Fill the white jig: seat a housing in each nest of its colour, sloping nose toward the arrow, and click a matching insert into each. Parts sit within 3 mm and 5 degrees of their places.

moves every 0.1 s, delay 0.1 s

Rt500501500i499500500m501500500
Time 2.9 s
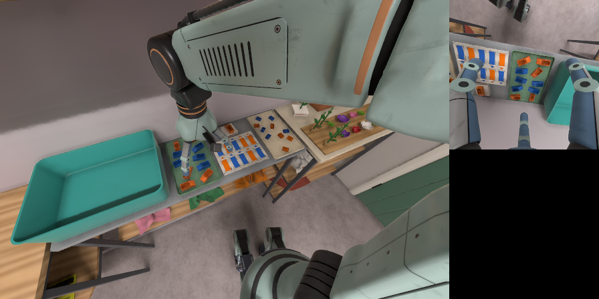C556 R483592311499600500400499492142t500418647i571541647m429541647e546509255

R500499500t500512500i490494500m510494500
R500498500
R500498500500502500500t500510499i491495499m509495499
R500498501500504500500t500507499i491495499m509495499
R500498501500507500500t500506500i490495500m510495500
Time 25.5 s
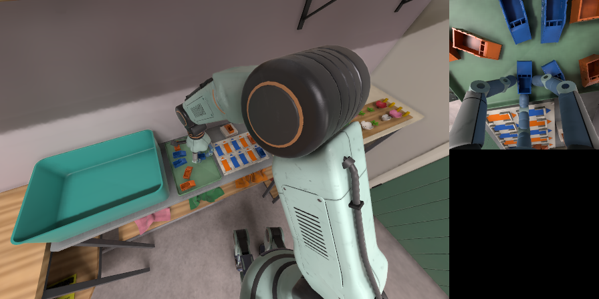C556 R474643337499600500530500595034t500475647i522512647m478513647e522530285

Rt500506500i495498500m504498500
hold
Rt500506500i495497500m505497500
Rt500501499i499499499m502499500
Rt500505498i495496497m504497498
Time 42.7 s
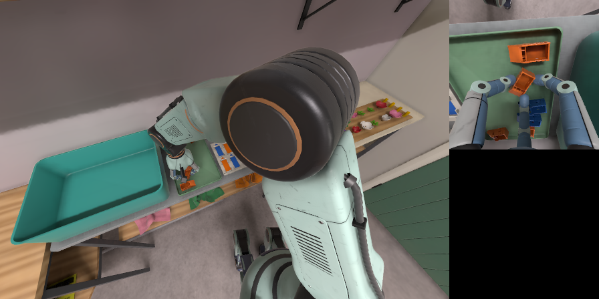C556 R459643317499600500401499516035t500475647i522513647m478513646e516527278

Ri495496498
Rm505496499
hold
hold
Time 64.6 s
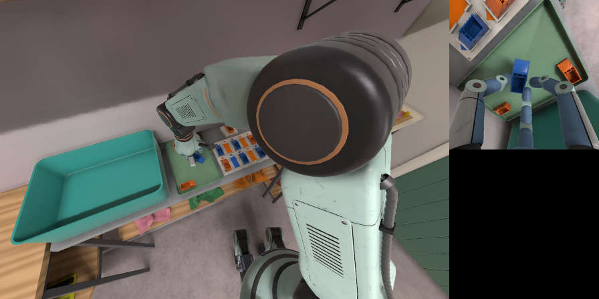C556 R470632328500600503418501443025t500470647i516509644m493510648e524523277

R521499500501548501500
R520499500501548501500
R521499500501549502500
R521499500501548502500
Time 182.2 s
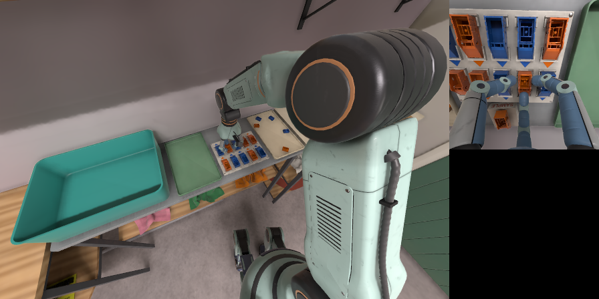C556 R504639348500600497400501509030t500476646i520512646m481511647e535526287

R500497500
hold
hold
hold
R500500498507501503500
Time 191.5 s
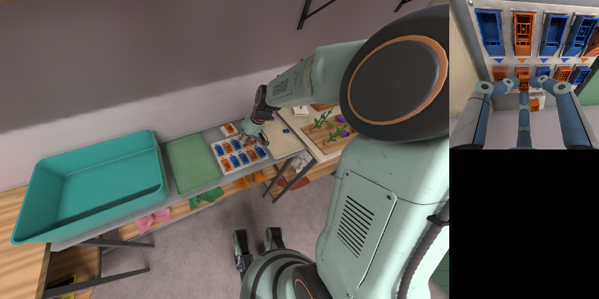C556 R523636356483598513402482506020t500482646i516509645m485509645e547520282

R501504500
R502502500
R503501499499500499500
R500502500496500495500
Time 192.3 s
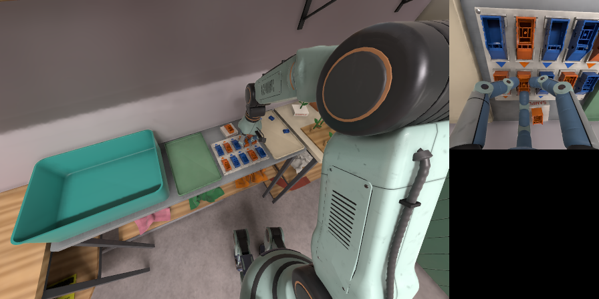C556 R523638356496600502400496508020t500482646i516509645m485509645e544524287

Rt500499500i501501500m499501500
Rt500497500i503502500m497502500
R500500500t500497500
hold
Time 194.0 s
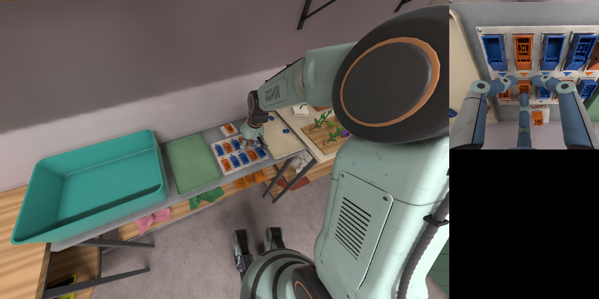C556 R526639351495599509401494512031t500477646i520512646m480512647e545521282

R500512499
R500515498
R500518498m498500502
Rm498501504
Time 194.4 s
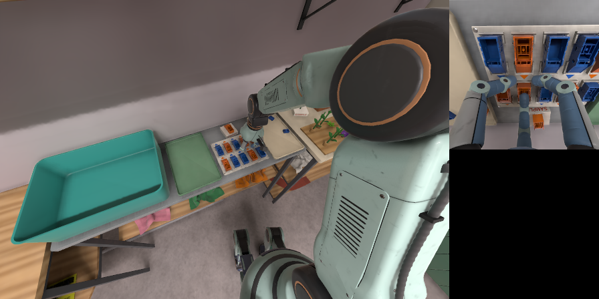C556 R525641352495599511401493512030t500477646i520512646m481512644e545521283

R501516497m497501506
Rm496502507
R501515496m495502508
R501514496
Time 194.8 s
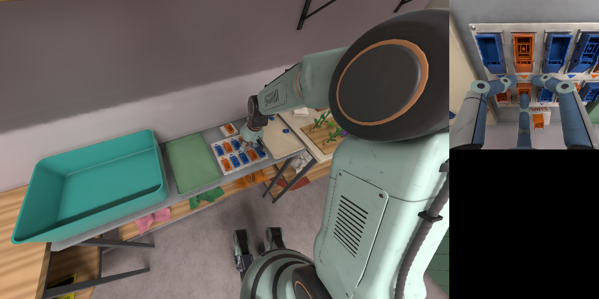C556 R525642353494599512401493511030t500477646i520512646m482511642e545521283

R501509496m494502509
R501503497m493503508
R501497498m493503507
R500493500
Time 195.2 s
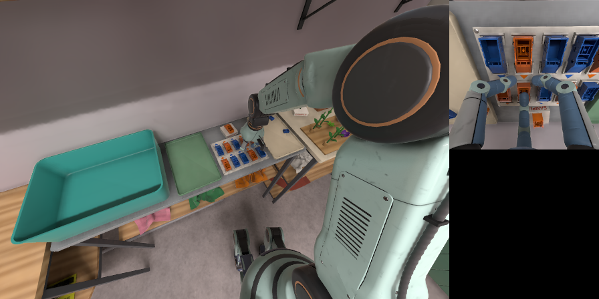C556 R526640351495599510401493511031t500477646i520512646m479512649e545520282

R500490502498502499500
R502489504499506500500m502499498
R505491510498516501500m504498496
R508494517497526502500m505498496
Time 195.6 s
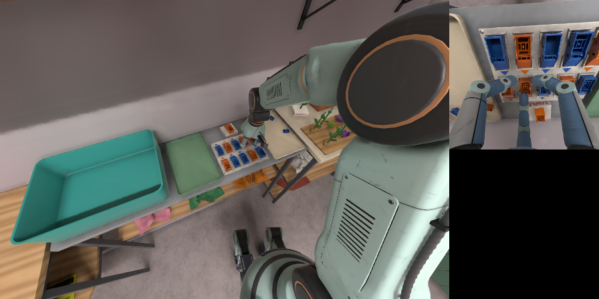C556 R526636352495599509402494519033t500477646i520512646m476513650e546520281

R511497523497536502500
R513498528497544502500
R514499530497547502500
R515500530497547502500
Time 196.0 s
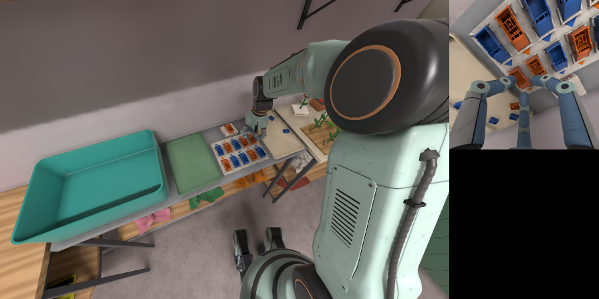C556 R532634364496600505435494575031t500477646i520512646m480512647e546526289

R515501530497548501500
R514502530497549501500
R514503531497549500500
R514504530498546500500
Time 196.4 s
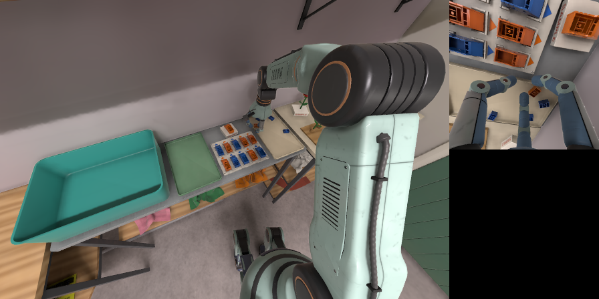C556 R537635376497600502492498600031t500477646i520512646m480512647e547532296

R512505525499540500500
R509505520499532499500
R506507513499521499500
R503508507500511500500
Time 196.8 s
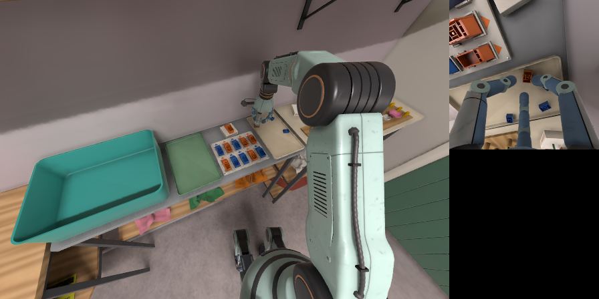C556 R541637386499600500545501589031t500477646i520512646m480512647e549542305

hold
hold
hold
hold
R500501500
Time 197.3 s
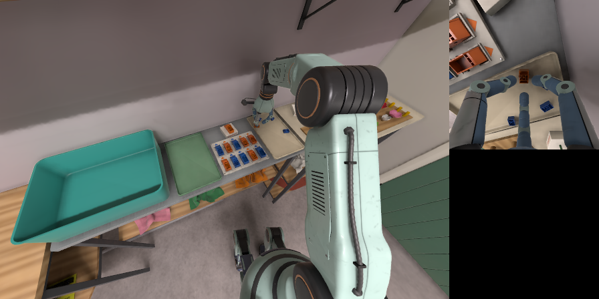C556 R542638387499600500550501587031t500477646i520512646m480512647e549544307

hold
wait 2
R500503499500501499500t500501500i498498499m504498498
R501507499500502499500t500503499i495497498m507496497
R500509499t500501500i498499500m503498499
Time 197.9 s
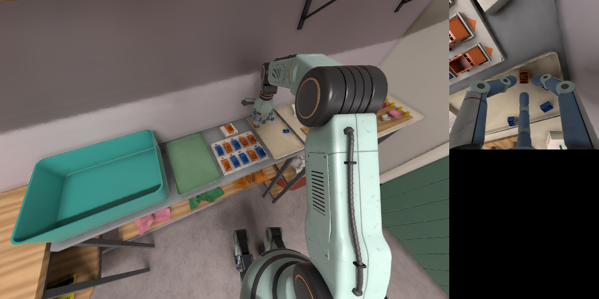C556 R542639387499600500551500586030t500477646i520512646m481511647e549544307

R500509500t500502499i497498499m503498499
R500507500t500500501i501501501m499500501
R500505500t500503499i497498499m503498499
Rt500499501i500500501m499501501
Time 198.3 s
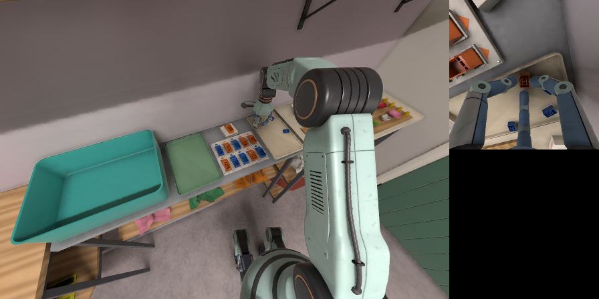C556 R542643387499600500552500586023t500479646i517510645m485509645e549545308

Rt500500501i502501501m497502501
R500500500t500499501
hold
Rt500505500i497498500m503498500
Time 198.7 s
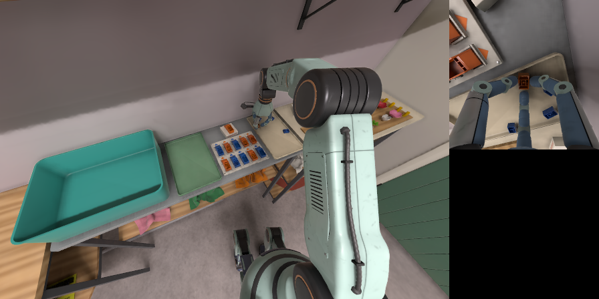C556 R542643387499600500552500586025t500479647i518510646m483510646e549545308

hold
Rt500505500i496498500m504498500
Rt500500499i501500500m504498500
Rt500499500i501500500
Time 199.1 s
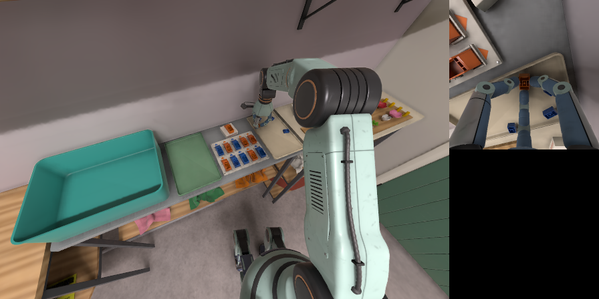C556 R542643387499600500552500586020t500482647i516510647m485508646e549545308

Rm504498501
Rm504498500
Rt500502499i498499499m501499499
Rt500504498i495497498m503498497
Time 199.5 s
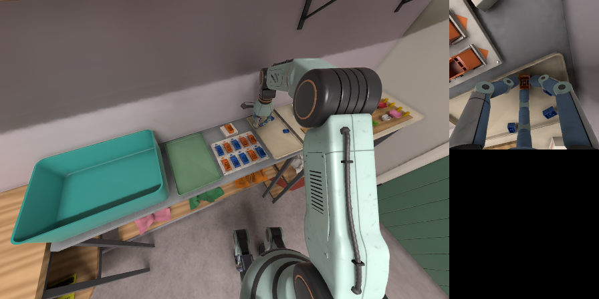C556 R542643387499600500552500586019t500481647i518510647m489507647e549545308

hold
Rt500504499i495497498m503498498
hold
hold
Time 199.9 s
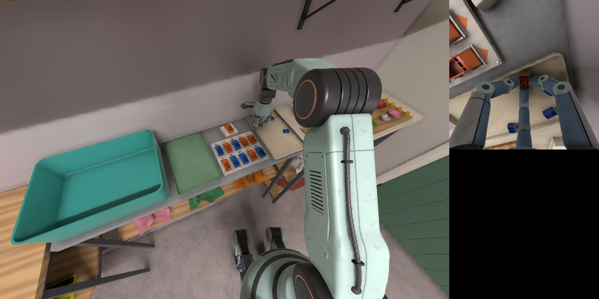C556 R542643387499600500552500586016t500483646i516509646m489506646e549545308

R500495500
R500489499500499500500
R499483497501494500500
R498482495501487501500
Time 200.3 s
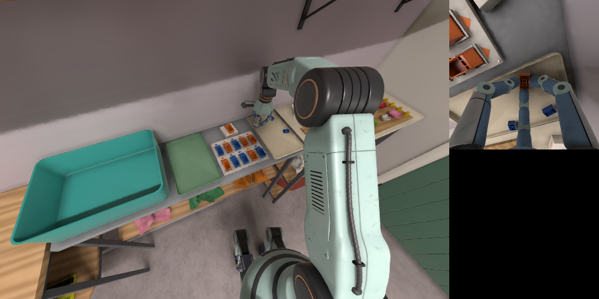C556 R542641387499600500551500586016t500483647i516509646m489506646e549544307

R496484490501477501500
R494489486502468501500i495497498m503499499
R492493483502460502500t500504498m504498499
R493495481502456502500i494496497
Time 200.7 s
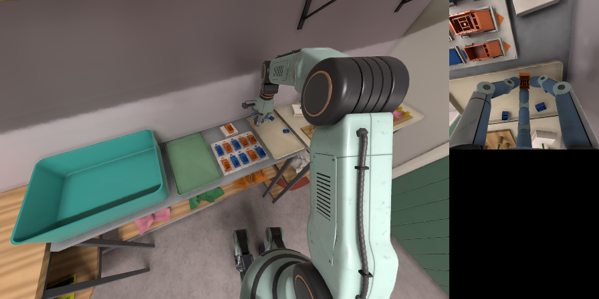C556 R540634382497600503514498599016t500483647i516510646m489506646e549536300

R493497480503454502500
R492498480504455501500m504498498
R492499481505455501500i495496498
R492500481505455501500
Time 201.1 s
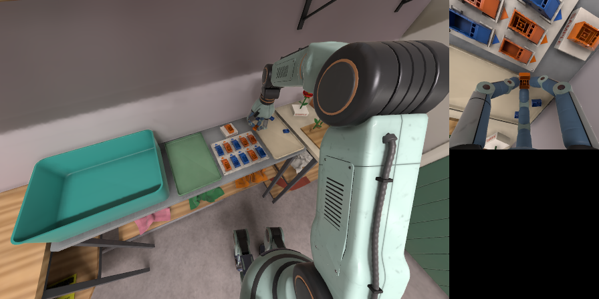C556 R537633374493600505455492589016t500483646i516509646m489506646e549530295

R492501481505455500500
R493501482505458500500
R494502484505463500500
R495502488505470500500
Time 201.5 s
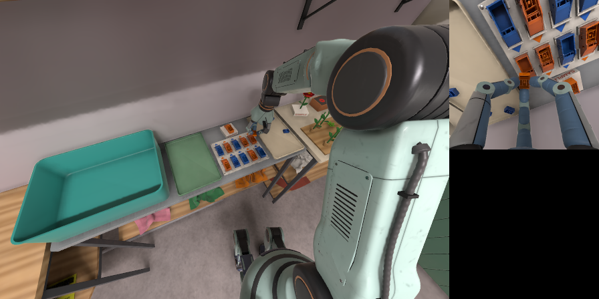C556 R534633366489599507411487543016t500483646i516509647m490506646e549525289

R496504492503480499500
R497504495501489499500
R499503498501495500500
hold
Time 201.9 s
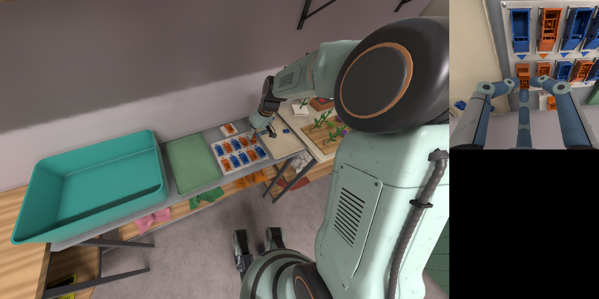C556 R532635362487599508402486512016t500483646i516509647m490506646e549523286

hold
hold
hold
R501504500500499501500
R502506499500498502500
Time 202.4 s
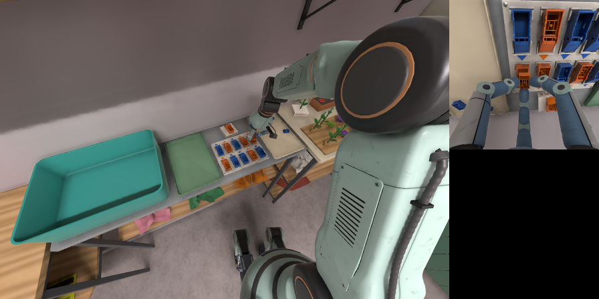C556 R532635362486599509402485510016t500483646i516509647m490506646e549523286

R502506500
R501504500
R501502500
R502501499
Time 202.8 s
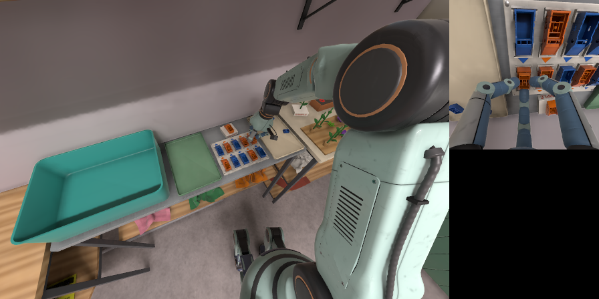C556 R533637362484598509402484509016t500483646i516509647m490506646e549524287

R500502500496501495500
R498502502492501490500
R496503503491500488500
R497503503491500489500t500503499i495497498m503499499
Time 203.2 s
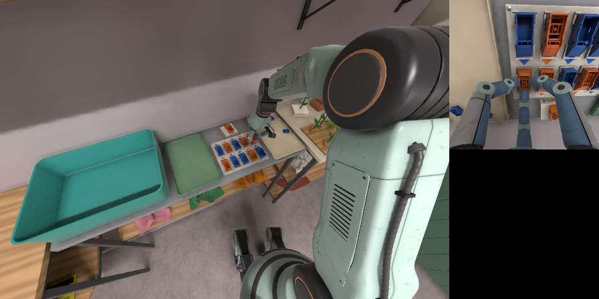C556 R533638362494600502401494510016t500483646i516509647m490506646e548526290

R499502501494501494500t500501500i499499500m501500500
R500501500498501498500t500499500i501501500m499501500
R500501500t500497500i503502500m497502500
Rt500495500i505503500m496503500
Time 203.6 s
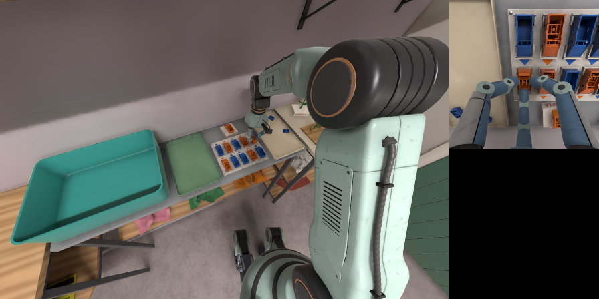C556 R532639362502600495401502511018t500482647i517510647m489507646e545530294

Rt500493500i506503500m491505500
Rt500496500i502501500
hold
hold
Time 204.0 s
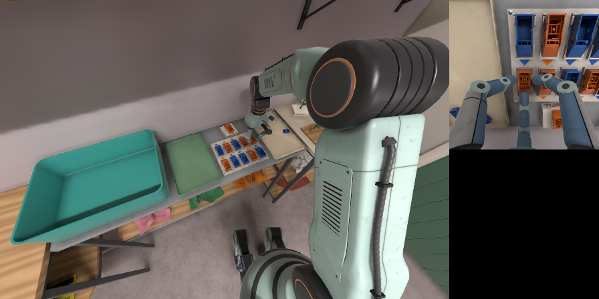C556 R532639362502600495401502511031t500476647i521512647m481511646e545530294

R500499500
R500497500
hold
hold
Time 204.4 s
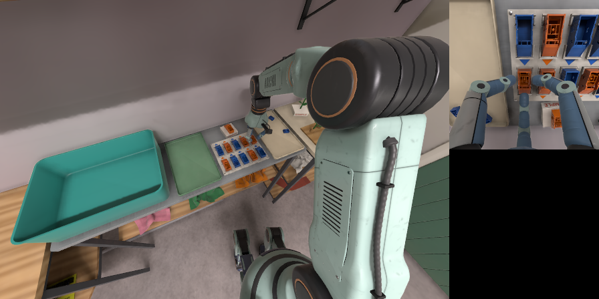C556 R532638362502600495401502511032t500476647i521512646m480512646e545529293

hold
R501500498508500504500
R502500494515499507500
R506500483511499505500
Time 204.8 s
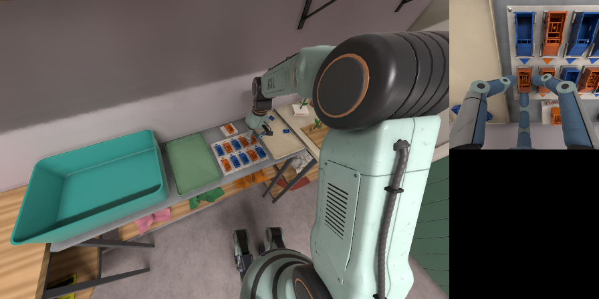C556 R533638362496600506401496511032t500476647i521512646m479512646e547525289

R508502477504500502500
R506505484
R502507494
R500510499
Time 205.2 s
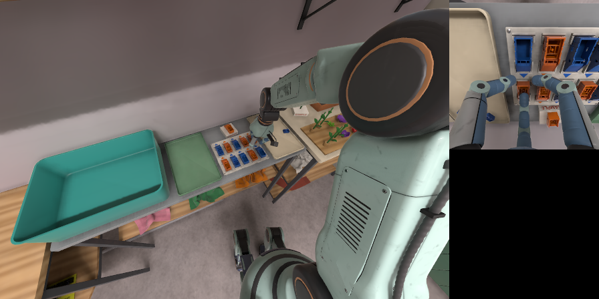C556 R535640355494599510401493510032t500476647i521512646m479512646e548522284

R500512499
R500515498
R500517498m499500502
R501517498m498500504
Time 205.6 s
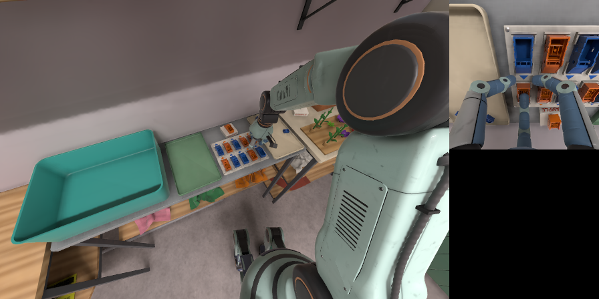C556 R535642356494599512401493510031t500476647i521512646m481512643e548522285

R501515497m498501506
Rm497501507
Rm496501508
Rm495501508
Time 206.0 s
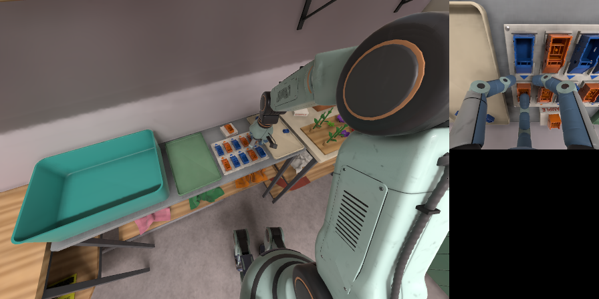C556 R535642357493599513401492510031t500476647i521512646m481512642e548522285

R500509497m495501509
R500503497m494501509
R500497498m494502507
R501493499m493502505
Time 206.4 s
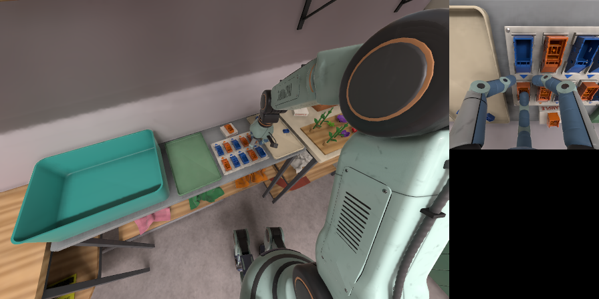C556 R535640356494599511401492510031t500476647i521512646m480511648e548522284

R501490502m494502502
R503489505499502499500t500497500i503501500m498501497
R510491514498505499500m501501495
R517494525497509500500t500498500
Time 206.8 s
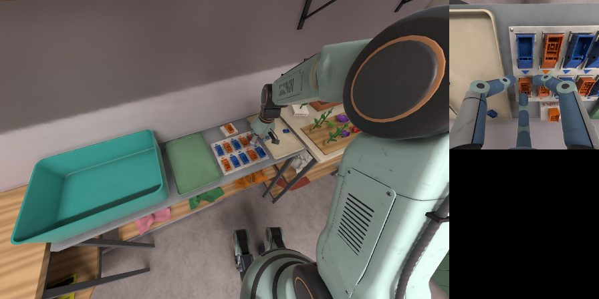C556 R536636357495599509401494512037t500474647i522512646m475513650e549521283

R524497536497512500500i501501500m501500498
R528498543497514500500
R531500545497516499500
R531502546498516499500
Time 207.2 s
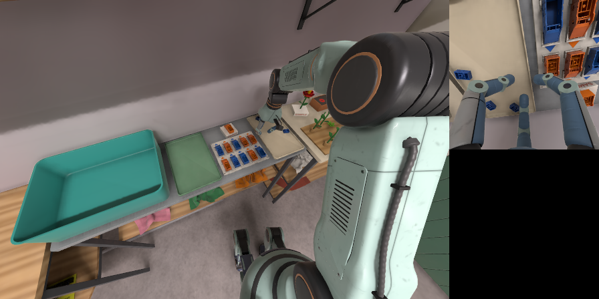C556 R547634373496600505405495531038t500473647i523513647m476513647e551528292

R530503545498515499500
R529504544498515499500
R525505537498513498500
R519506529499510499500
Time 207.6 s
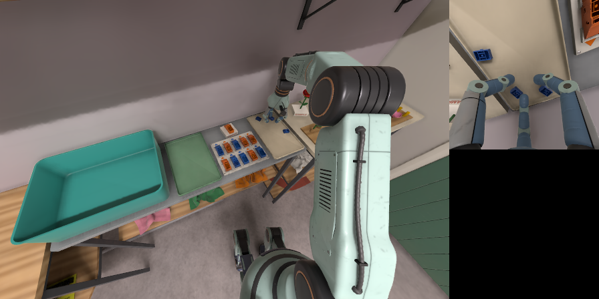C556 R559636392498600501414498552038t500473647i523513647m476513647e556544307

R512507519500507499500
R506507509
R502504503
hold
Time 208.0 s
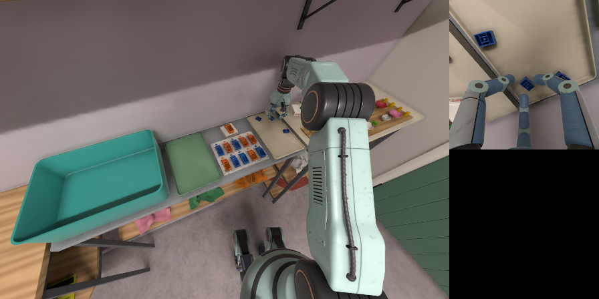C556 R563638399499600500419500558038t500473647i523513647m476513647e558556314

hold
R500500500500501500500
hold
hold
R501504501
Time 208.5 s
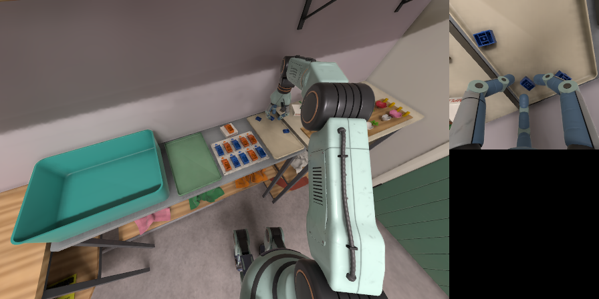C556 R564639399500600500419500559038t500473647i523513647m476513647e558556315

R501508501500499501500
R501509501
R500507500
R498504498
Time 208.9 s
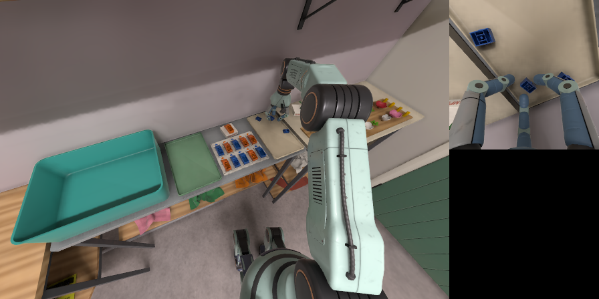C556 R564641399499600500419499558038t500473647i523513647m476513647e559557315

R496501495
R495500492
R493500491
R494500492
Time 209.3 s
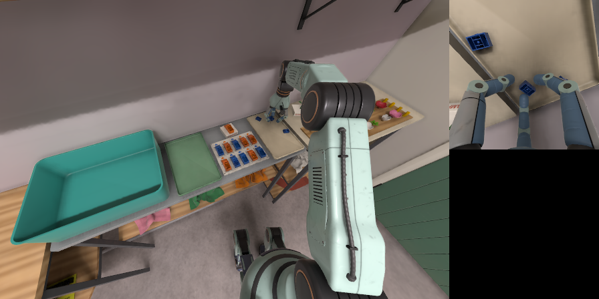C556 R562642397499600500419499558038t500473647i523513647m476513647e558554314

R495499493
R497498496
R499496499
R499494499
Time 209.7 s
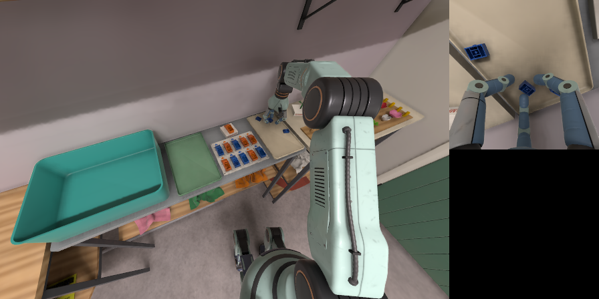C556 R561642394499600500419499558038t500473647i523513647m476513647e557551312

R499491498500497500500
R497491496500490500500
R496493495500483500500t500501500m501500500
R495495497500474500500t500504499i495497499m506497498
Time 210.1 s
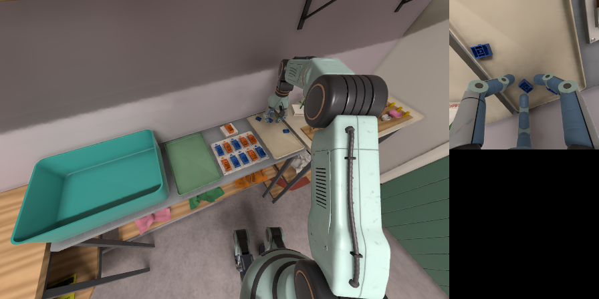C556 R560638393499600500413499550038t500473647i523513647m476513647e556548310

R496498499500466500500t500503500i498499500m503499500
R497499503500462500500t500503499i496498499m504497499
R499500507500462500500t500499500i500500501m499500500
R501501509500468500500t500500501m499500500
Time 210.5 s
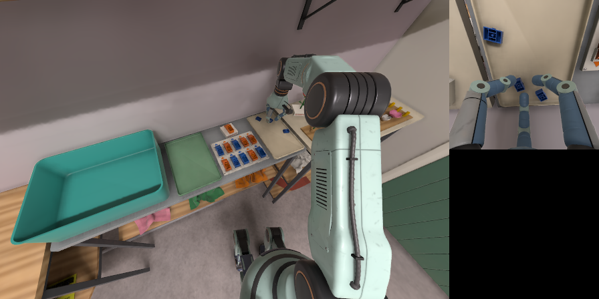C556 R558637393499600500400499502030t500477646i520512646m480511646e556549311

R502502510500474500500t500500501
R502502509500483500500
R502503506500491500500
R502502504
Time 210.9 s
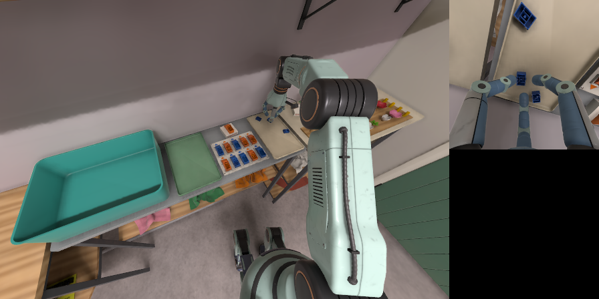C556 R559638397499600500405499470032t500476647i521512647m479512646e556553313

R501501501500499500500
hold
hold
hold
R500504501500507500500
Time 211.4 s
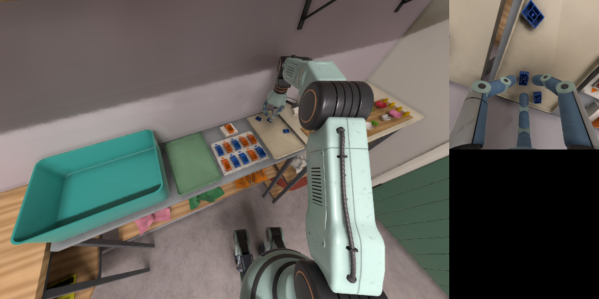C556 R559638398499600500406499466032t500476647i521512647m479512646e556555314

R500508502501513499500
R500510501501509499500
R500509500500503500500t500502499i498499499
R500507500t500505498i494496497m505498498
